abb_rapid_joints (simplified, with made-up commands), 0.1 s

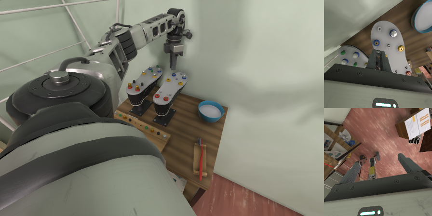R joints -27 136 23 117 -57 63 -140, 379 -270 263, 0 0 -100, 0 -100 0, 110. L joints 80 64 -68 50 -102 97 151, 467 577 212, 0 0 -100, -24 -97 0, 12. Torso joints 474. Base. Head 58 44. Camera 84 70 530, 38 61 -70, 85 -53 0
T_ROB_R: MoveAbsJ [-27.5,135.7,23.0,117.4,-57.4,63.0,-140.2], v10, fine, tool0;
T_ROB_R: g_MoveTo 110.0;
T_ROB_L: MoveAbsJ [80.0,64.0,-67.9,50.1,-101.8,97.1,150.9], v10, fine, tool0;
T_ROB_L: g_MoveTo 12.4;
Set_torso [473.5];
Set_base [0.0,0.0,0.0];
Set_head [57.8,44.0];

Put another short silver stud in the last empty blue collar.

T_ROB_L: MoveAbsJ [81.0,59.6,-67.7,42.1,-103.8,96.2,161.8], v400, fine, tool0;
T_ROB_L: g_MoveTo 0.0;
Set_base [-0.2,0.1,0.0];
